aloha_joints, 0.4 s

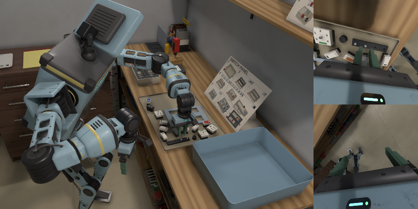R joints 129 72 -91 124 -81 96 -127, 401 -335 193, 0 0 -100, 0 -100 0, 110. L joints 115 9 -100 69 92 -80 1, 577 30 60, 1 0 -100, -85 -52 0, 19. Torso joints 403. Base. Camera 642 -1061 1027, -15 79 -59, 98 21 4
[2.014, 0.162, -1.741, 1.204, 1.605, -1.392, 0.018, 0.17, 2.257, 1.256, -1.594, 2.166, -1.408, 1.684, -2.222, 1.00, 0.403, 0.000, 0.000, 0.000]

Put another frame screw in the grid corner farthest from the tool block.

[1.968, 0.147, -1.756, 1.174, 1.569, -1.361, 0.021, 0.17, 2.257, 1.257, -1.594, 2.166, -1.408, 1.683, -2.223, 1.00, 0.403, 0.000, 0.000, 0.000]
